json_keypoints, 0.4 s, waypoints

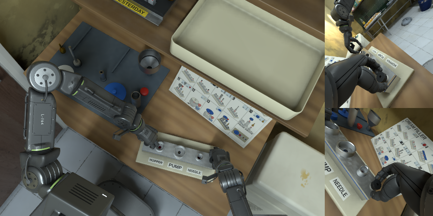R 493 -212 91, -1 0 -100, 79 61 -1, 31, tips 12 17 104, 20 61 106, 5 61 105, -9 35 53, -19 33 48. L 390 39 90, 0 1 -100, -14 99 1, 31, tips 13 -18 105, 20 -61 105, 5 -60 105, -8 -35 54, -18 -32 49. Base. Camera 182 -125 1251, 29 17 -94, 60 -79 5
{"right": {"points": [493.5, -211.1, 211.0, 472.5, -227.3, 91.2, 513.0, -195.8, 90.9], "thumb": [11.9, 17.1, 104.3], "index": [20.5, 60.9, 105.6], "middle": [5.4, 61.0, 105.3], "ring": [-8.7, 34.6, 52.7], "little": [-18.6, 32.9, 48.2]}, "left": {"points": [389.4, 38.0, 210.3, 386.5, 64.2, 90.6, 393.4, 14.0, 90.1], "thumb": [12.6, -17.6, 104.6], "index": [19.6, -61.4, 105.4], "middle": [5.5, -60.3, 105.2], "ring": [-8.4, -34.5, 54.2], "little": [-18.1, -32.4, 49.1]}, "base": [0.0, 0.0, 0.000]}

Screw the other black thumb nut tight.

{"right": {"points": [492.6, -213.9, 211.2, 479.5, -234.7, 91.1, 507.2, -192.0, 91.4], "thumb": [12.9, 17.1, 104.3], "index": [20.5, 61.3, 105.6], "middle": [5.3, 60.7, 105.2], "ring": [-8.7, 34.6, 54.7], "little": [-18.0, 32.9, 49.7]}, "left": {"points": [389.2, 38.3, 211.3, 377.3, 61.2, 91.4, 400.0, 15.6, 91.3], "thumb": [12.8, -17.7, 104.6], "middle": [5.4, -60.7, 105.3], "ring": [-8.4, -34.3, 54.5], "little": [-17.8, -32.4, 48.9]}}
